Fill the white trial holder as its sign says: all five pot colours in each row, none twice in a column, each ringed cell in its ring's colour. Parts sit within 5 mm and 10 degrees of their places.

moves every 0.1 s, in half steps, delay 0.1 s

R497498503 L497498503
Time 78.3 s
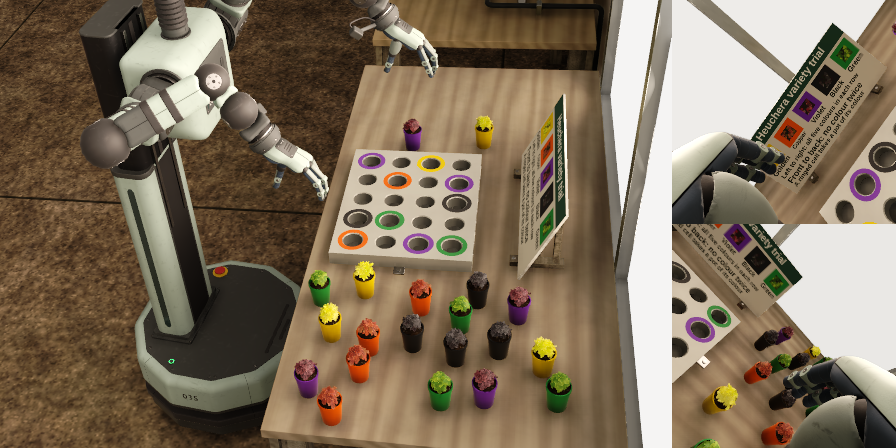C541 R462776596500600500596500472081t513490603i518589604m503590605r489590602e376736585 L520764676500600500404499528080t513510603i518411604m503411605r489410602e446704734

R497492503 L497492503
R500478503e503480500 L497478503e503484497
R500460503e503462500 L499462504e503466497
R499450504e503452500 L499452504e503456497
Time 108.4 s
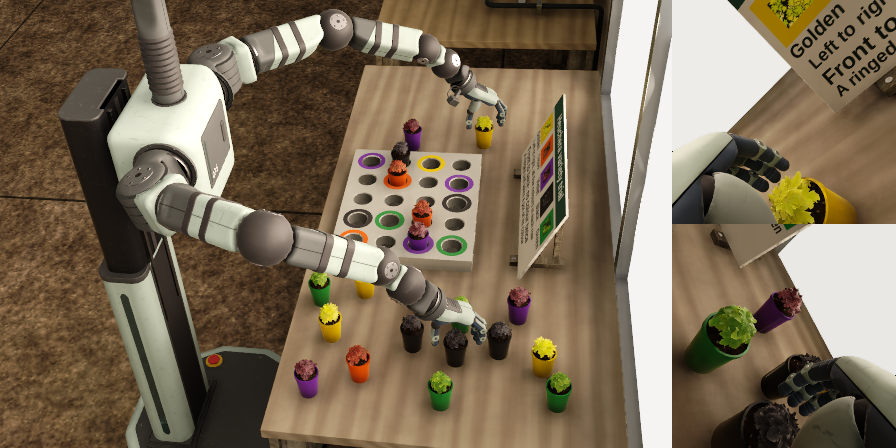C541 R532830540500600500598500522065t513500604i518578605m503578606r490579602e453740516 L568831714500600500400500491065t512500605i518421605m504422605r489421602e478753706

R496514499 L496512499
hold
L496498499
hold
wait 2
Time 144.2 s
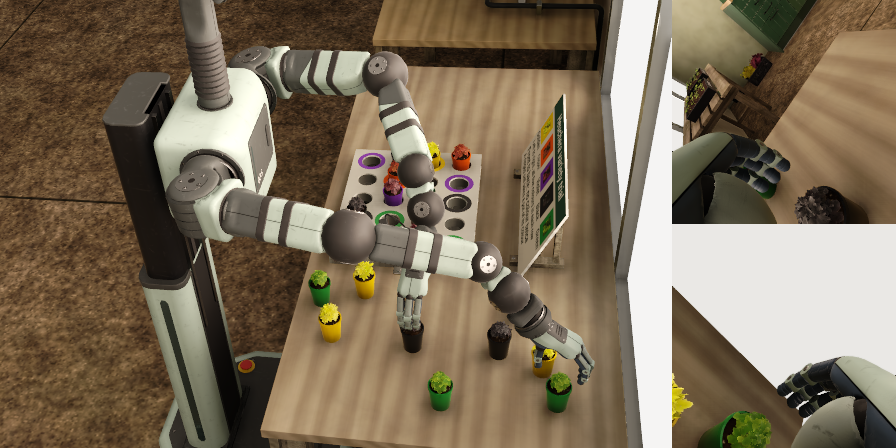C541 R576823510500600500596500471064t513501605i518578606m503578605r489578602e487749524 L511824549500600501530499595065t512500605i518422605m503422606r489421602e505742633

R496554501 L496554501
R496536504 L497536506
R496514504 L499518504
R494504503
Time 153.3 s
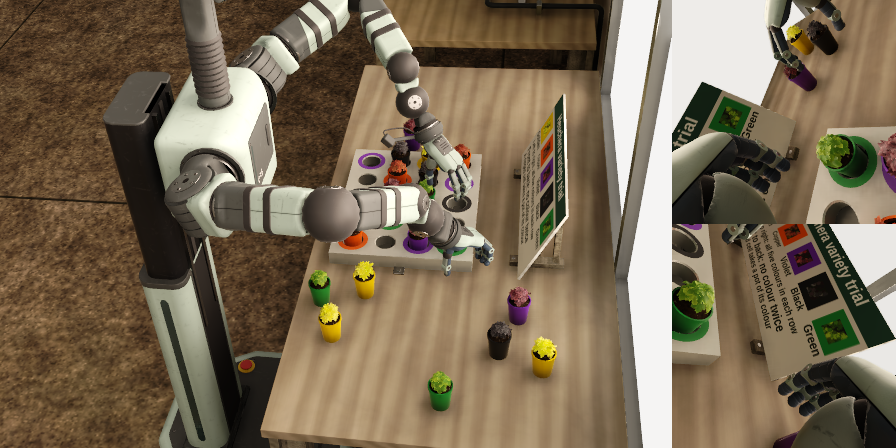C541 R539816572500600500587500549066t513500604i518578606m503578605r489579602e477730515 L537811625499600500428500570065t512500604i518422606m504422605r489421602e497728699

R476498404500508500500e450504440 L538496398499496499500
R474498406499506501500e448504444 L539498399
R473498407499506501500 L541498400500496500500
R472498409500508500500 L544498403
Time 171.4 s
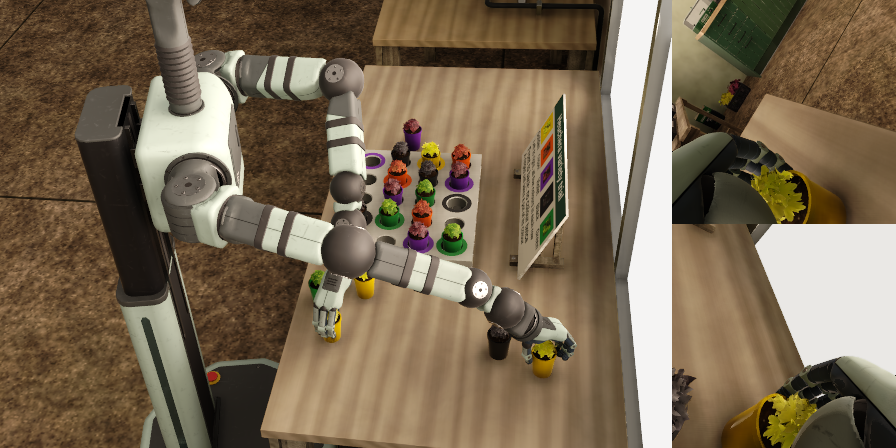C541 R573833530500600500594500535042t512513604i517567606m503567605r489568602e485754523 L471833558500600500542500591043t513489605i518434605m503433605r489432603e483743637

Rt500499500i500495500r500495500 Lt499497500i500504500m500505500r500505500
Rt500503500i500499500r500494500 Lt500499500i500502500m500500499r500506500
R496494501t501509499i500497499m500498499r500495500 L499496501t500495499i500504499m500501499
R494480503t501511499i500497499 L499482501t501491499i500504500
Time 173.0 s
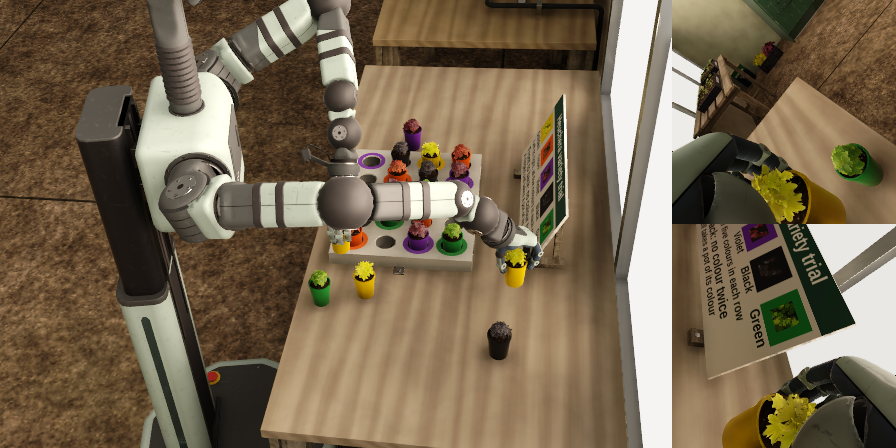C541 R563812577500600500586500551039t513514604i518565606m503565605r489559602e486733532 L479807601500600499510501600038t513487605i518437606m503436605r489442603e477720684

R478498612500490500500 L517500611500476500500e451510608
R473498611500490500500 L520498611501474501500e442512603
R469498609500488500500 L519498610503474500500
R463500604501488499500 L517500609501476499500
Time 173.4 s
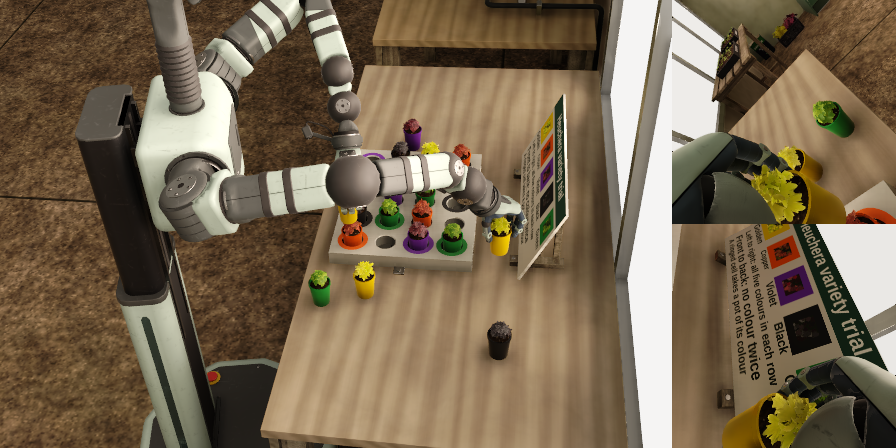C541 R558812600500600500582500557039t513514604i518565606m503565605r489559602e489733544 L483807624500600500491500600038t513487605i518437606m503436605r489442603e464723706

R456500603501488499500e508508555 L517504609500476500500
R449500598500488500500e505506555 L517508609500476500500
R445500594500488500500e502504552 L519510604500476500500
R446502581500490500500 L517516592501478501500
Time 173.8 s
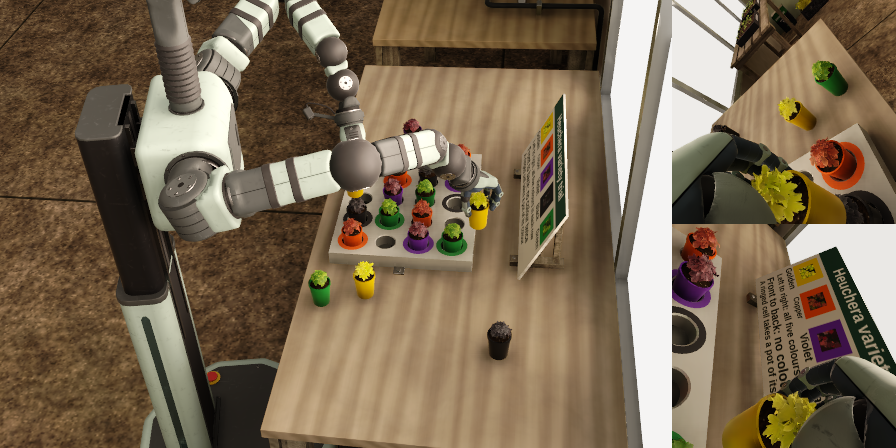C541 R548812621500600500577500564039t513514604i518565606m503565605r489559602e490733555 L487808647500600499474501597038t513487605i518437606m503436605r489442603e447729723

R452504564500492500500 L512522573501482501500
R465506544501494499500 L508526547503488500500
R476506527 L505524524
R486504512501498501500 L502516507
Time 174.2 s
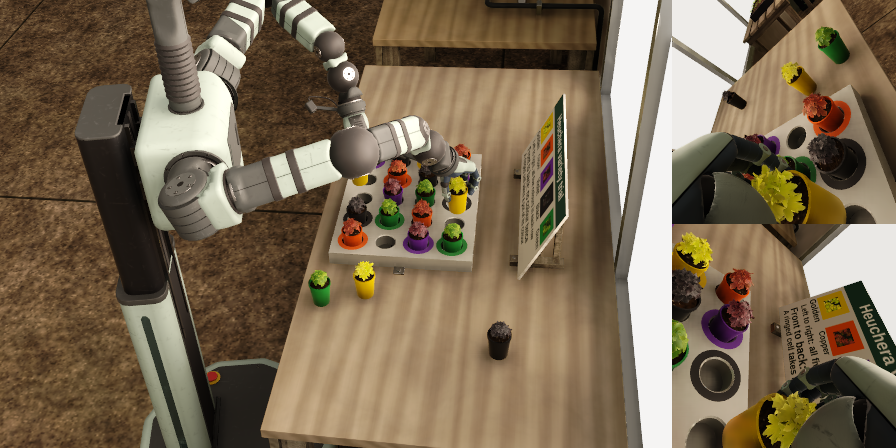C541 R540814632501600500574500568039t513514604i518565606m503565605r489559602e489733561 L489814658500600500466500594038t513487605i518437606m503436605r489442603e440734727

hold
Rt499509499m501497500
hold
hold
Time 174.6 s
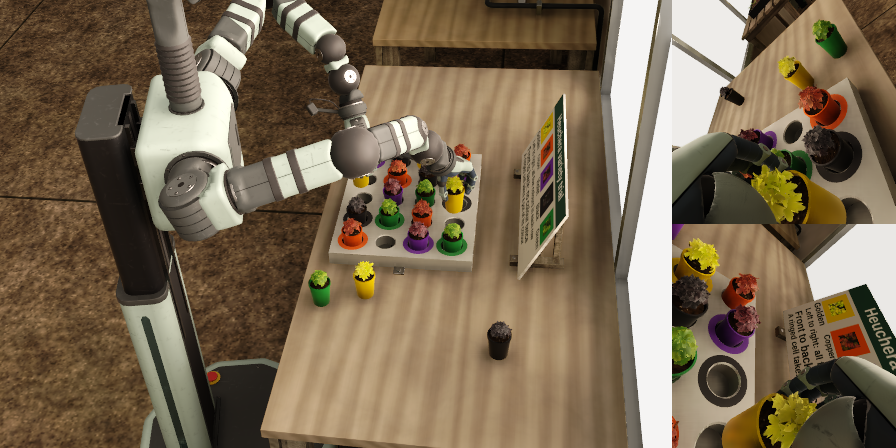C541 R540814633500600500573500568039t512514604i518565606m504566605r489559602e489733562 L489814659500600500466500594038t513487605i518437606m503436605r489442603e440734727

hold
R499498496
R500498494 L497498494
R500498494
Rt502509499m500496499
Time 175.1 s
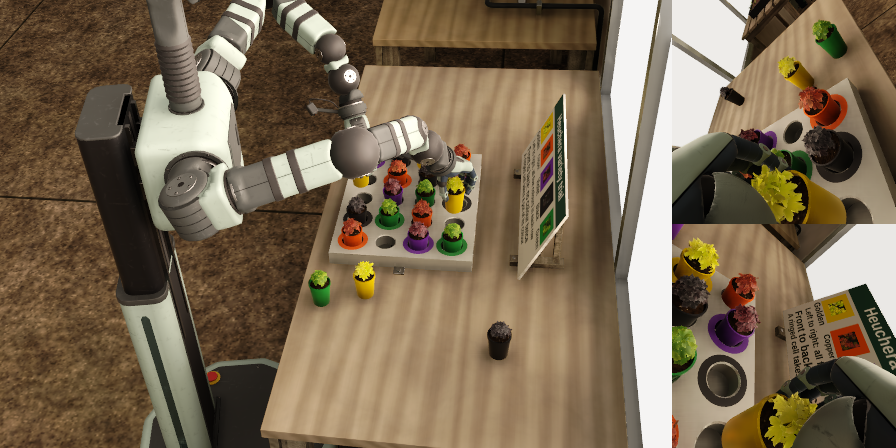C541 R540814632500600500573500568039t511514604i518565606m504566605r489559602e489733561 L489814658500600500466500594038t513487605i518437606m503436605r489442603e441734727

hold
L499498499
R497506497 L500506497
R499524499 L499524496
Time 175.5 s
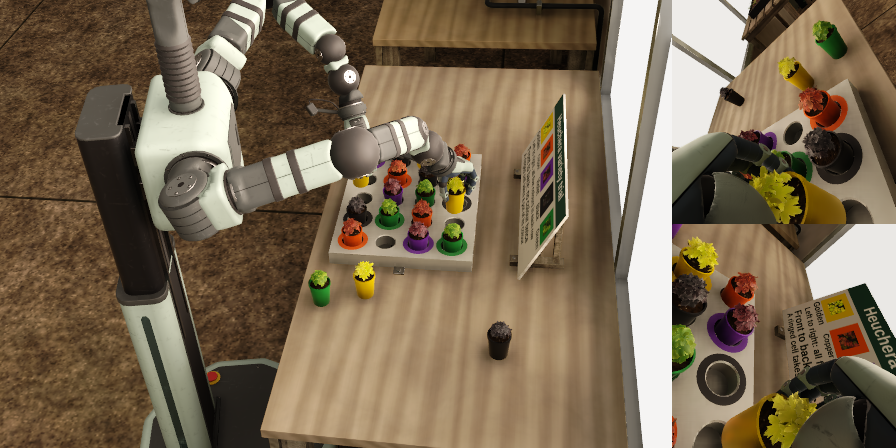C541 R540814632500600500573500568039t513514605i518565606m504565605r489559602e489733561 L489814658500600500466500594038t513487605i518437606m503436605r489442603e441734727

R500542497 L499544496
R500554497 L501556496
R499556499 L500558497
R497550497 L499552499
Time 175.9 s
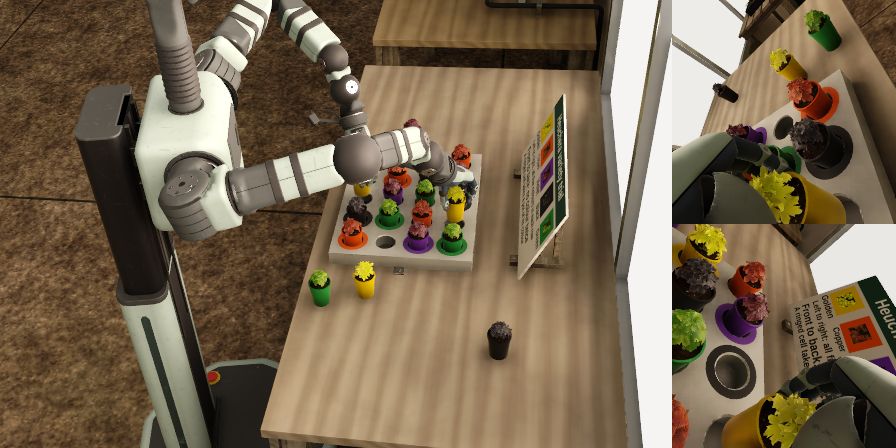C541 R540823632499600500573500568039t513514605i518565606m504565605r489559602e491740563 L490824657500600500466500594038t513487605i518437606m503436605r489442603e446737726

R496538499 L497540497
R497526497 L497526497e513520496
R497514497 L497514497
hold
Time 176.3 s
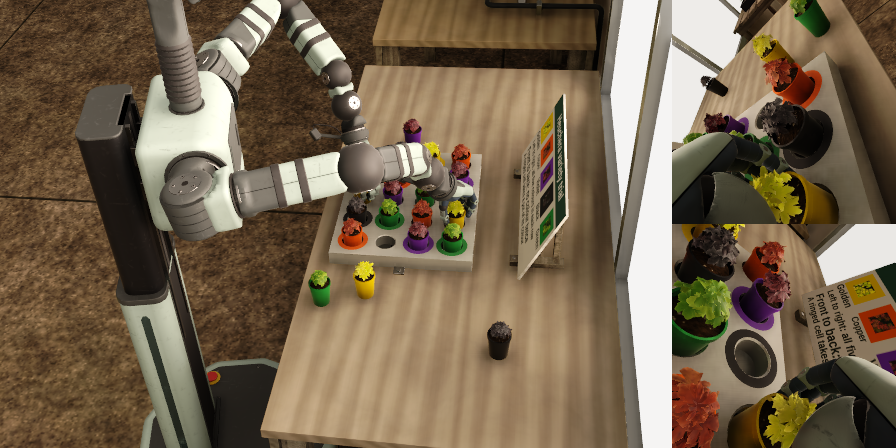C541 R540831632500600500573500568039t513514605i518565606m504565605r489559602e491744564 L490832657500600500466500594037t513487605i518438605m503437605r489442603e449741725

hold
hold
R499502499t500505500i500497500m500498500 L499502499t500494499i499503499m500502499
R499504499t500501500i500499500m500499500 L497504500t500499500i500501500m500501500
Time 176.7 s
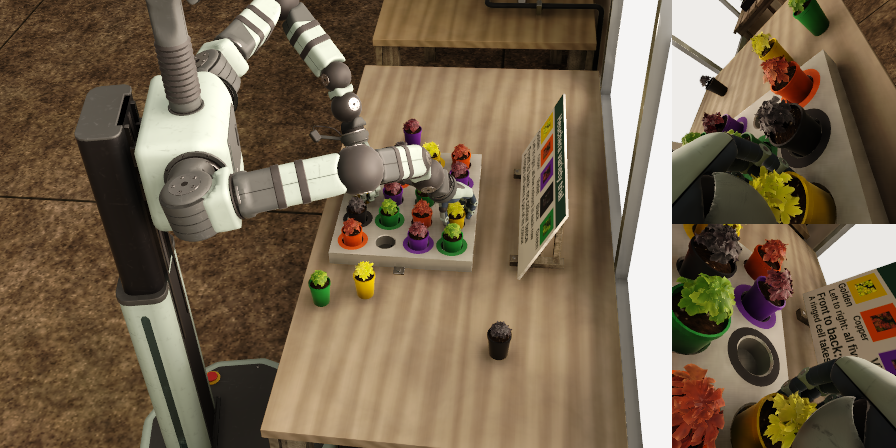C541 R540831632500600500573500568039t513514605i518565606m504565605r489559602e491745564 L490832657500600500466500594038t513488605i518438605m503437605r489442603e449741725

Rt500499500i500501500m500501500r500501500 Lt501500500i500499500m500499500r500499500
Lt501500500
Rt500499500i500501500m500501500r500502500 Lt500501500i500499500m500498500r500498500
R497496497t500499500i500502500m500502500r500502500 L499498499i500498500m500498500r500498500
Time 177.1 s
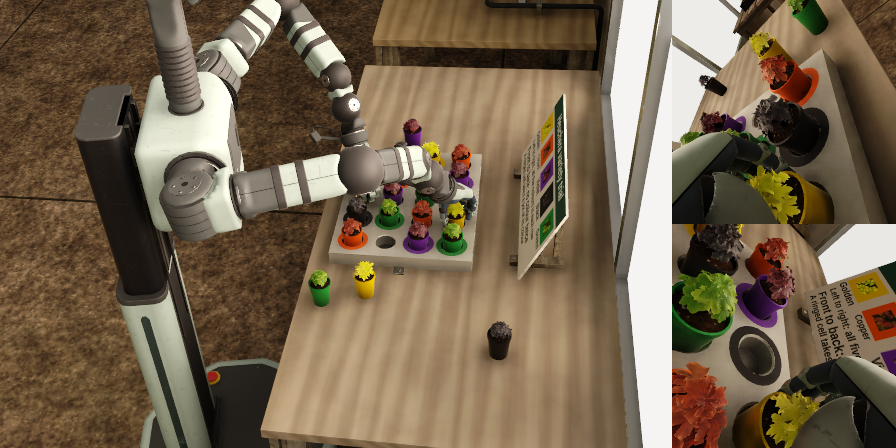C541 R540832632500600500573500568042t513512605i518567606m504566605r489560602e491745564 L490833658500600500466500594040t514489605i518437605m503436605r489441603e449741725

R497492497t500496500i500504500m500504500r500504500 L499494499t500504500i500495500m500496500r500495500
R497488497t500493500i500507500m500507500r500510500 L499488499t499507500i500491500m500492500r500490500
R497476497t500490500i500509500m500510500r500513500 L497478497t499507500i500490500m500491500r500486500
R499462496t500491500i500508500m500508500r500514500 L497468497t499504500i500494500
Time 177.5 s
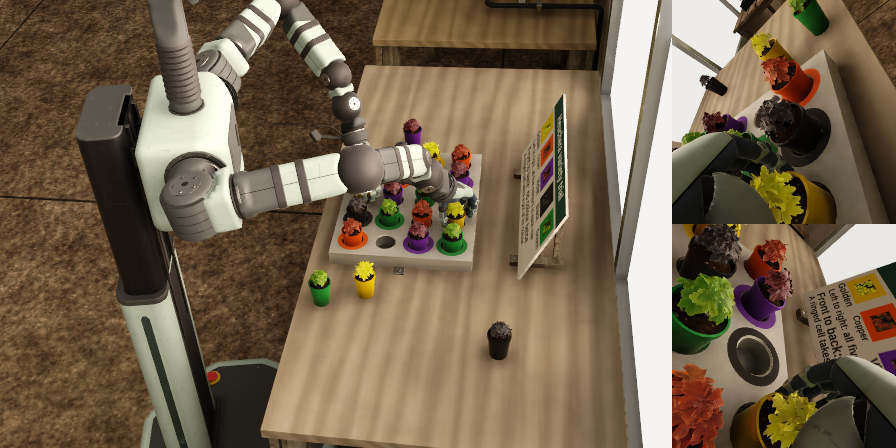C541 R540830632500600500573500568056t512505605i518574606m504574605r489570602e491743564 L490831658500600500466500594054t513495605i518428605m503428605r489431603e448740725

R501442482t500495500 L496450496
R504430462500502500500e497458460 L494436489
R506432433 L488440466500504500500
R509444414500504500500 L481454442500506500500
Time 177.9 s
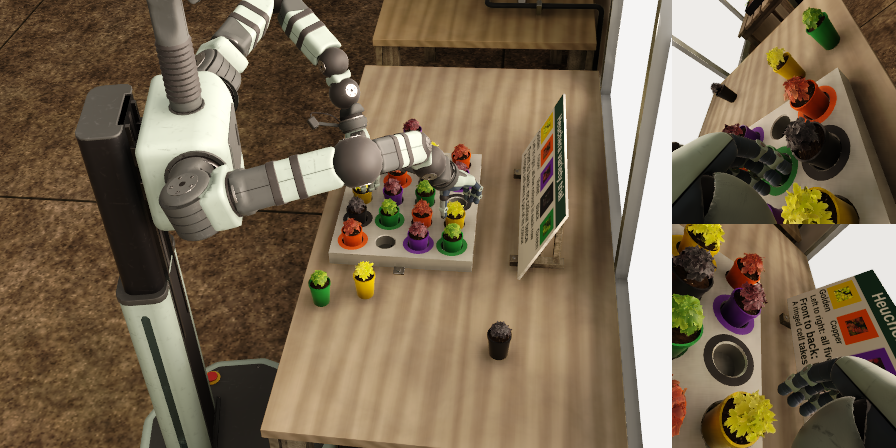C541 R541817625500600500574500567065t512500605i518578606m503578605r489579602e490734555 L488820655500600500466500594059t512497605i518426605m503425605r489425603e445735726

R513462398500504500500 L473474421500508500500
R514474394500504500500 L470488410500508500500
R514484394500504500500 L469498406500510500500
R512490392500504500500 L467498404500510500500e575488437
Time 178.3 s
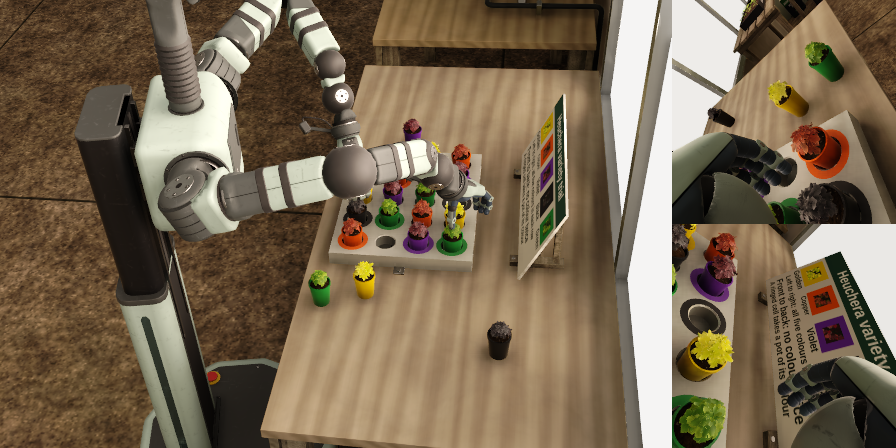C541 R545811604500600500576500565066t512500605i518578606m503578605r489579602e487728539 L483816638500600500472500596059t512497605i518426605m503425605r489425603e457730717

R512496392500504500500 L466498406500510500500
R512496392500504500500e478506431 L466498406499510499500
R512498392500506500500e478512437 L467498404499508499500
R512498392 L467498404500508500500
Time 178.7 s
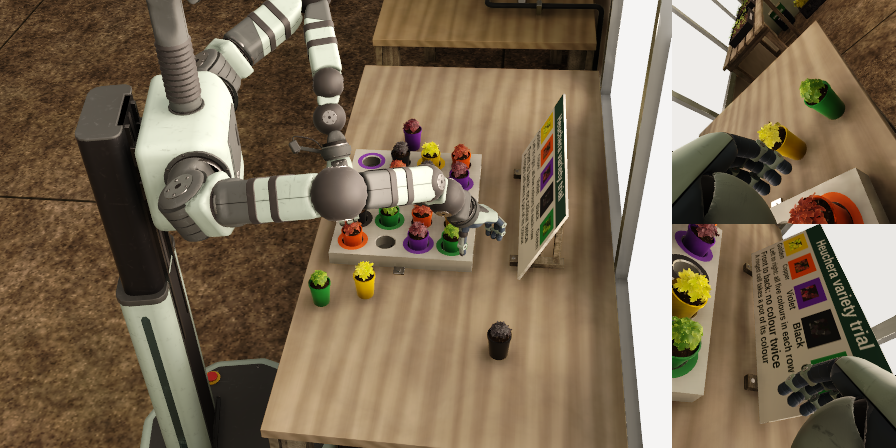C541 R548810582500600500578500562065t512500605i518578606m503578605r489579602e482729524 L477816618500600500479500598059t512497605i518426605m503425605r489425603e472728700

R512500392500504500500 L469498406500510500500
R512502392500506500500 L467500407500510500500
R512506395 L467500410499508499500
R511510399497504500500 L469500414499508499500
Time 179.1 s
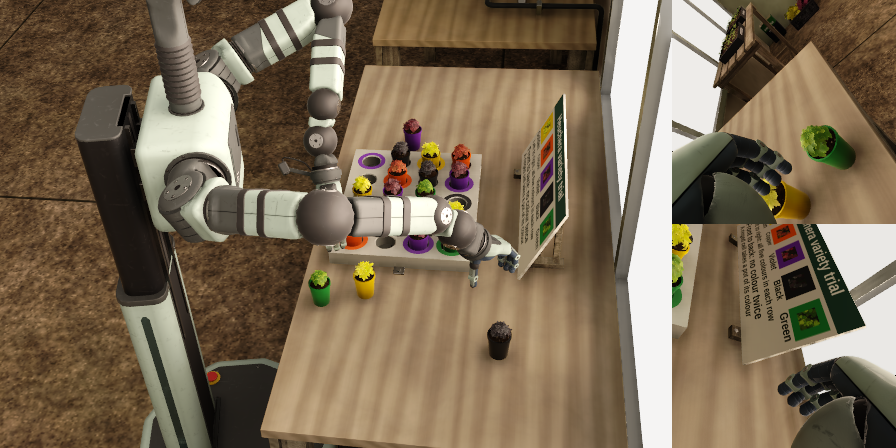C541 R551811559500600501580500560065t512500605i518578606m503578605r489579602e476730514 L470816598500600500485500599059t512497605i518426605m503425605r489425603e481726678

R509516414497504500500 L472502425499508499500e519510420
R507522432 L476504441500506500500
R504524456500502500500 L484506459500504500500
R501522479 L488506475
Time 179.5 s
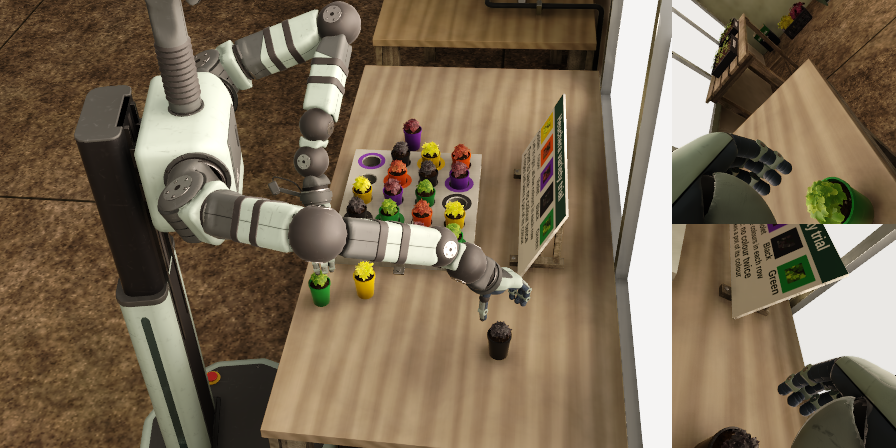C541 R554816544500600500581500558066t512500605i518579606m503578605r489579602e475734510 L466817585500600501490499599059t512497605i518426605m503425605r489425603e484727663

R498514493 L493504490497502500500
hold
hold
hold
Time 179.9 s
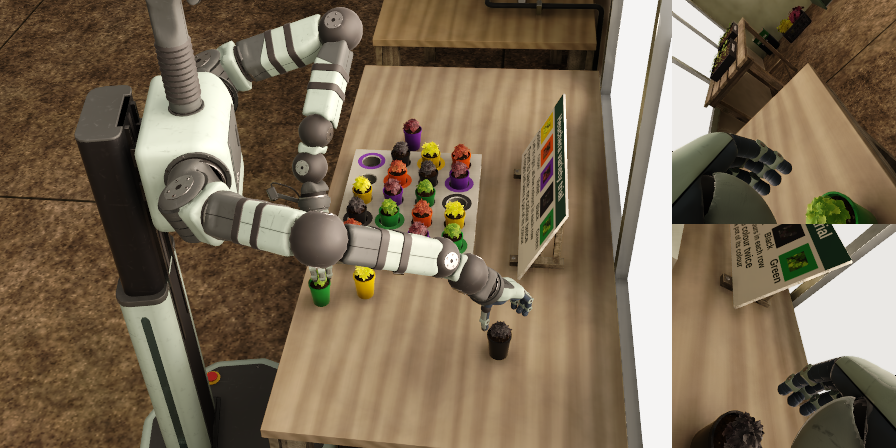C541 R554818543500600500581500558066t512500605i518579606m503578605r489579602e475735510 L465818583500600499491501600059t512497605i518426605m503425605r489425603e484728662

hold
hold
R497498506
L499500504
R497496506
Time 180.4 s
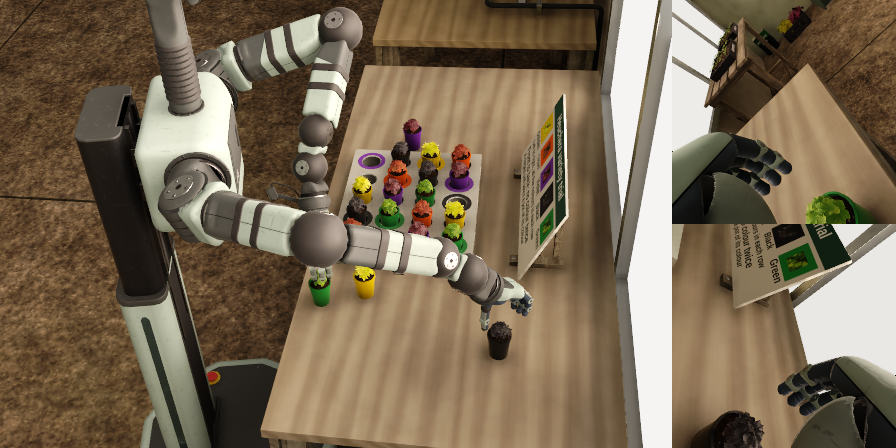C541 R554818543500600500582500558066t512500605i518579606m503578605r489579602e475735510 L465818583500600499491501600059t512497605i518426605m503425605r489425603e484728662

L499500504
hold
hold
R497522503 L497522503t500503500i500496500m500497500r500496500
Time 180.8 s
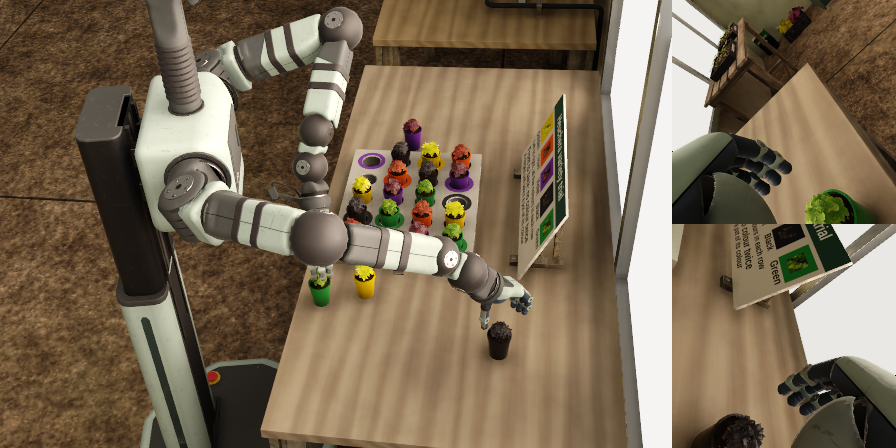C541 R554817543500600500581500558066t512500605i518579606m503578605r489579602e475735510 L465818584500600499491501600059t512497605i518426605m503425605r489425603e484728662

R496546501e511536503 L497546506
R497560500 L497558506
R500556500 L500556503
R497542503 L497544503
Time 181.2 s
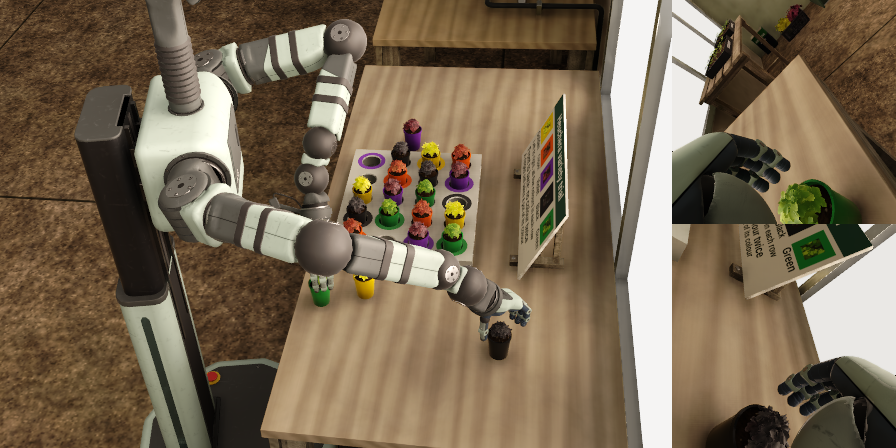C541 R554828543500600500582500558066t512500605i518579606m503578605r489579602e477742510 L465829584500600500491500600065t512500605i518422605m503422605r489421603e487737661

R494526503 L497528503501500499500
R497510503 L496514501
L497504500500500500500
R499500501
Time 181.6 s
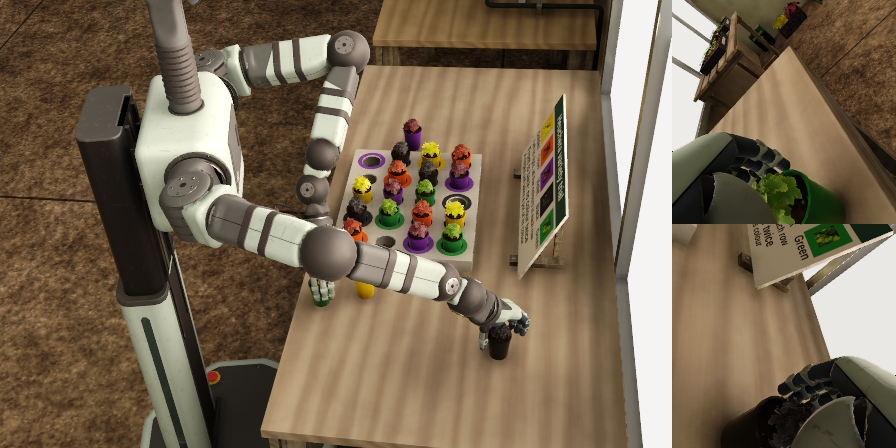C541 R554832543500600500582500558066t512500605i518579606m503578605r489579602e478744511 L465833584500600500491500600065t512500605i518422605m503422605r489421603e487741660

hold
Rm500498500r500498500 Lt500499500i500501500m500502500
R497498500t500504500i500497500m500495500r500495500 L499500501t500496500i500505500m500505500r500504500
R497500500t500508500i500494500m500492500r500492500 L497502500t500492500i500508500m500508500r500507500
Rt500510500i500491500m500490500r500490500 L497502500t500490500i500510500m500510500r500510500
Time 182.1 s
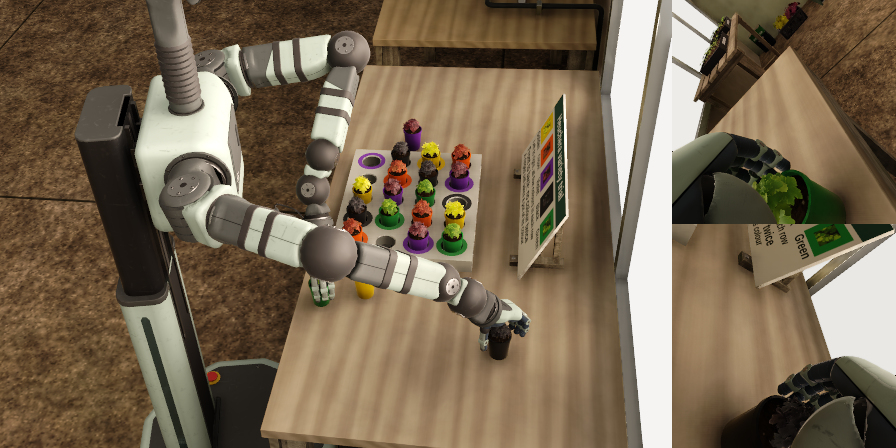C541 R554833543500600500582500558061t512502605i518577606m504575605r489576602e478744511 L465833584500600500491500600059t512498605i518425605m503426605r489423603e487741660

Rt500510500i500491500m500489500r500489500 Lt500489500i500511500m500511500r500511500
Rt500510500i500491500m500495500r500495500 Lt500490500i500505500m500505500r500510499
Rt500503500i500496500m500495500r500495500 Lt500497500i500505500m500504500r500505499
Rt500497500i500496500m500499500 Lt500500499i500502500m500501500r500505500
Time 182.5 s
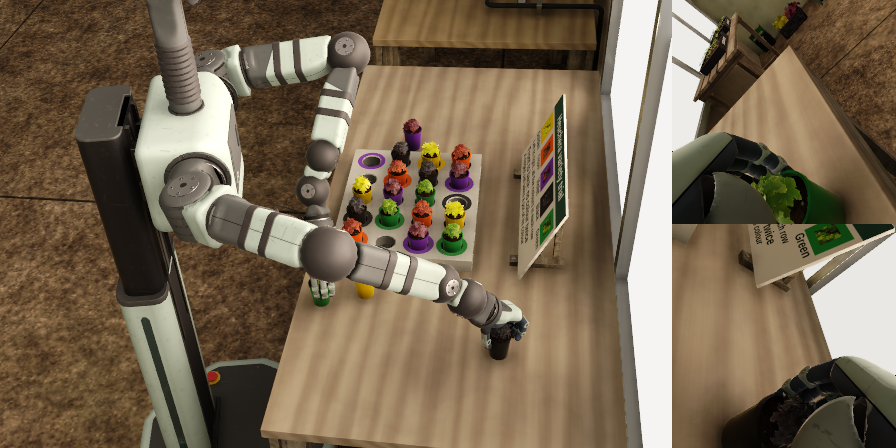C541 R554833543500600500582500558040t512513605i518566606m503565606r489565602e478744511 L465833584500600500491500600040t512487605i518435606m503435605r489436602e487741659

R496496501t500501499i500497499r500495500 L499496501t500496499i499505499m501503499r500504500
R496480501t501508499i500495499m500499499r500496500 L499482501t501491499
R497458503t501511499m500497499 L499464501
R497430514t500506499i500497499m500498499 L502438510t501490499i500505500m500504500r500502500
